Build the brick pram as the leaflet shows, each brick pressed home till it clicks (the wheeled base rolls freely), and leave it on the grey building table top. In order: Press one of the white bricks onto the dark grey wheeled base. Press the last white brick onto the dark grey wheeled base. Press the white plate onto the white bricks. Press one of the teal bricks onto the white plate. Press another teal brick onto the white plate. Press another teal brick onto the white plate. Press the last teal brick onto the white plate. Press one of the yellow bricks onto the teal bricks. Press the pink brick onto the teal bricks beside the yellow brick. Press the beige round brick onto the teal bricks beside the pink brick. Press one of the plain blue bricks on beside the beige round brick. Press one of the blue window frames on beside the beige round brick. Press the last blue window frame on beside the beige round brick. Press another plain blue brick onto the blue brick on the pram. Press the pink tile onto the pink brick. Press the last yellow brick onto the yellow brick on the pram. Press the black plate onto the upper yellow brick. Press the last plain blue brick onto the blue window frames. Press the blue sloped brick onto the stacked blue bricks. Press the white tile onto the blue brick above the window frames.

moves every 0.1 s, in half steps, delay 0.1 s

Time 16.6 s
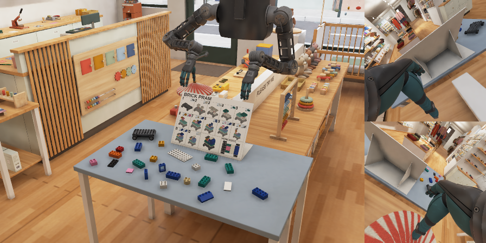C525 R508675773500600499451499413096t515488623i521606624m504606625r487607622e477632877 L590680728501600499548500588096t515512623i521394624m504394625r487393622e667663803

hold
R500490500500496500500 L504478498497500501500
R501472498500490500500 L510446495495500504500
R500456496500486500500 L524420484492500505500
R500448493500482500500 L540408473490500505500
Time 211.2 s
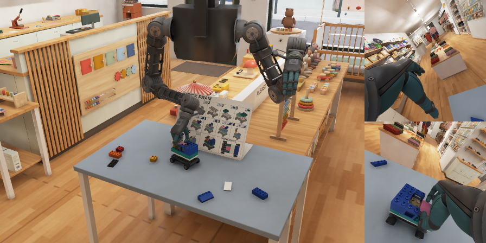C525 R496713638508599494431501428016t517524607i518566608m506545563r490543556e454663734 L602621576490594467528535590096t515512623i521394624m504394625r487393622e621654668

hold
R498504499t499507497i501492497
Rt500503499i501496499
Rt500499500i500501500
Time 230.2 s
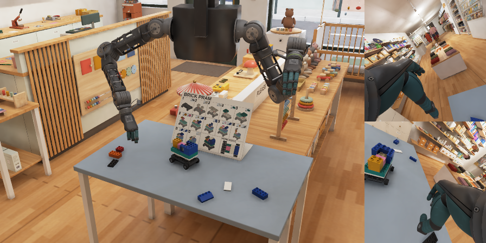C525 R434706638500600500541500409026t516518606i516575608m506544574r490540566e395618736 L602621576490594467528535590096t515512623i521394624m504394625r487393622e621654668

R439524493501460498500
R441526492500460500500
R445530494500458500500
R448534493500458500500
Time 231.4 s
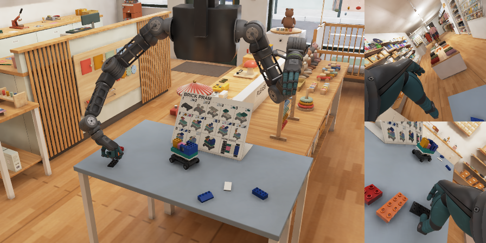C525 R407731635500600499595500467026t516518606i516575608m506544574r490540566e405633712 L602620576490594467528535590096t515512623i521394624m504394625r487393622e621654668

R498508499
R499502502499500502500
hold
hold
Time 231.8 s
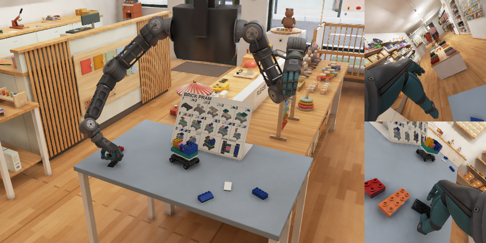C525 R406733635500600499596500471026t516518606i516575608m506544574r490540566e407635708 L602621576490594467528535590096t515512623i521394624m504394625r487393622e621654668

hold
R500504500
R502508501
R503512499
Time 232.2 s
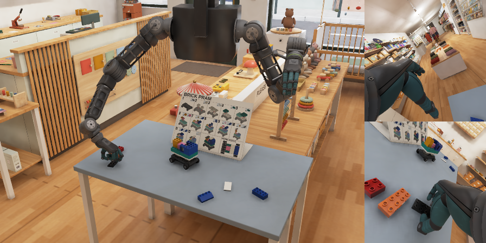C525 R407734635500600499596500471026t516518606i516575608m506544574r490540566e407635708 L602621576490594467528535590096t515512623i521394624m504394625r487393622e621654668

R503512499
R501512498
R500512500502500501500
R500512500
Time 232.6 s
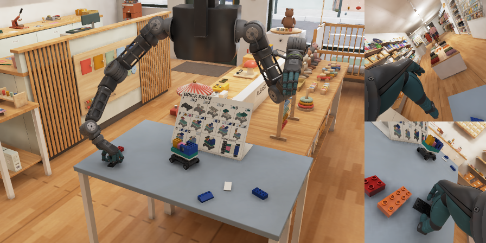C525 R407736635500600499596500471026t516518606i516575608m506544574r490540566e409637707 L602621576490594467528535590096t515512623i521394624m504394625r487393622e621654668

R500512500
R500512500
R500512500
R500498500t501500500
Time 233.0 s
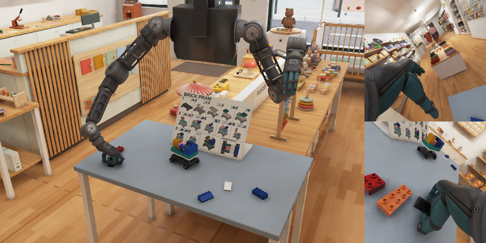C525 R407738635500600500596500471026t516518606i517575607m506544574r490540566e410638705 L602620576490594467528535590096t515512623i521394624m504394625r487393622e621654668

hold
hold
Rt499500500
hold
hold
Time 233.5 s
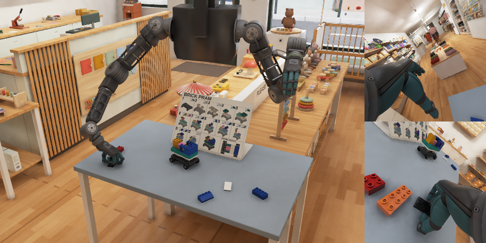C525 R407738635499600500596501471026t516518606i516576607m506544574r490540566e410638705 L602621576490594467528535590096t515512623i521394624m504394625r487393622e621654668

Rt500504500i500495500
Rt501504500
Ri501495500
Rt501502500i501495500
Ri500495500
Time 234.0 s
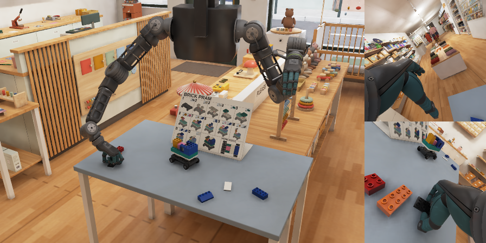C525 R407738635499600500596501471020t517522606i517571607m506544574r490540566e410638705 L602621576490594467528535590096t515512623i521394624m504394625r487393622e621654668

Rt499498500i500495500
Rt499496500i500495500
Rt500502500i500499500m500500499r500500499
Rt501507499i501497498m500500497r500500497
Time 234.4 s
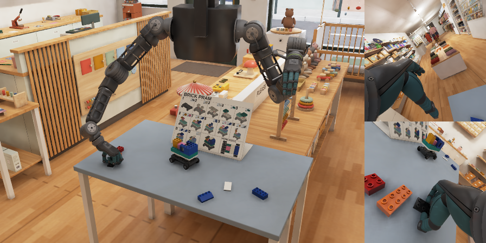C525 R407738635499600500596501471019t516521606i517565608m506544574r490540566e410638705 L602621576490594467528535590096t515512623i521394624m504394625r487393622e621654668

Rt501510498i501494497
R502494501m500500497r500500497
R502480501t500508498i501490496m500500497r500500497
R503460502498504499500t500508497i502490496m500500497r500500497
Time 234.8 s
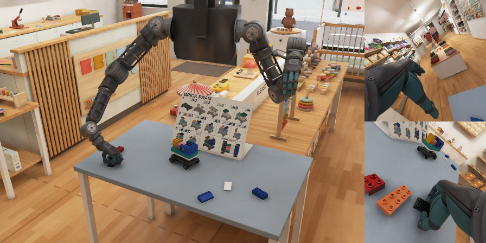C525 R407738635499600500596501471016t517524606i517566608m506544572r490540564e410637706 L602621576490594467528535590096t515512623i521394624m504394625r487393622e621654668

R508440503497508501500m500500497r500500497
R524424503497510501500m500500497r500501497
R546416505497512501500
R567420509496514500500m500500497r500501497
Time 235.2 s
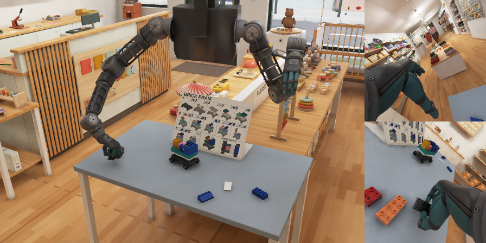C525 R409726636499600498594501467015t517524607i518566608m506544567r490540559e403632715 L602621576490594467528535590096t515512623i521394624m504394625r487393622e621654668

R584430512496514500500e468452551
R596442512496514500500i501491496m500500497r500501498
R603454512496514500500
R606464514496514500500
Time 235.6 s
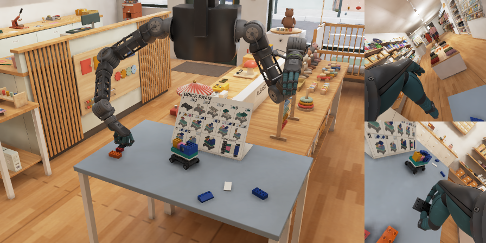C525 R425711637497600496590501457015t517524607i518566608m506544564r490542557e396622726 L602621576490594467528535590096t515512623i521394624m504394625r487393622e621654668

R609472514497514501500m500501499r500501499
R609478514496516502500
R612484513497516501500
R611490515496514500500
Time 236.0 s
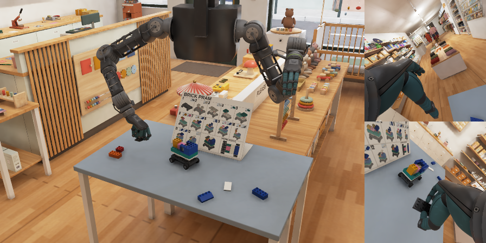C525 R447705640495600493586501448016t517524607i517566608m506545563r490543555e395621729 L602621576490594467528535590096t515512623i521394624m504394625r487393622e621654668

R612492513494514501500
R609494514496514502500
R604496510496514502500
R591498509496514502500
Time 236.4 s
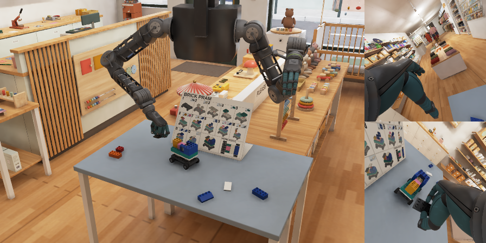C525 R471703643494599491580500440016t517524607i517566608m506545562r490543555e401630729 L602621576490594467528535590096t515512623i521394624m504394625r487393622e621654668

R579500509496512502500
R559508508499508502500
R539518505499506502500
R520518503
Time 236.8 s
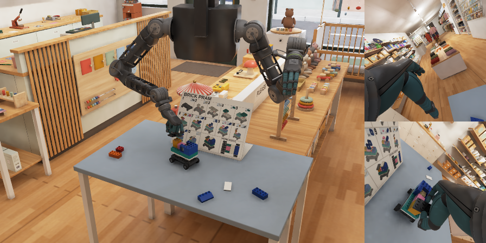C525 R487703645492599490575499433016t517524607i517566608m506545562r490543555e411642730 L602621576490594467528534590096t515512623i521394624m504394625r487393622e621654668

hold
R500502500
hold
hold
